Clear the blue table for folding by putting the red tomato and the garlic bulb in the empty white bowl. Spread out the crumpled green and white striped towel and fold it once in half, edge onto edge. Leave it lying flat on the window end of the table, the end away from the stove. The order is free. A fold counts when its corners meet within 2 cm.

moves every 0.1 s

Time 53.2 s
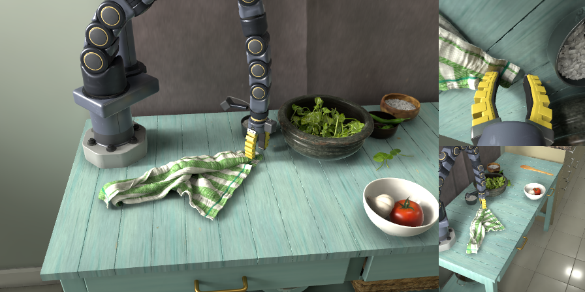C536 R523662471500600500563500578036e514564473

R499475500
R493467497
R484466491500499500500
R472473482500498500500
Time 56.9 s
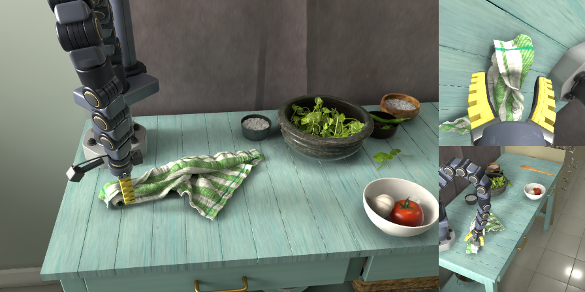C536 R446658430491595529458470586062e447562405

R500518500497501499460
R500511500498500499460
R500504499499500500460
R500501500500499500490
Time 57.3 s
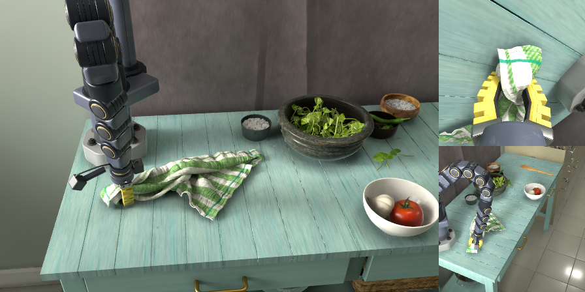C536 R446663430492596527458472586021e452567405

R500501500500499500491
R500501500500499500491
R500501500500499500490
R500501500500499500494
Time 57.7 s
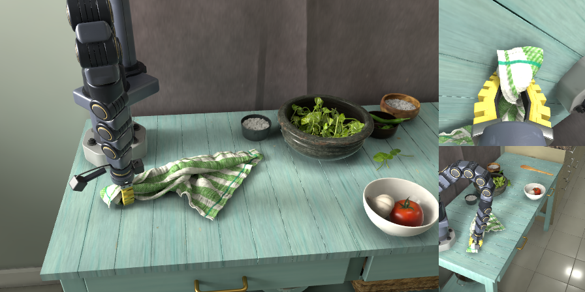C536 R446664430491596527457472586015e452567405

R500502500500499500493
R500502500500499499493
R500500499
R500493492497498499500
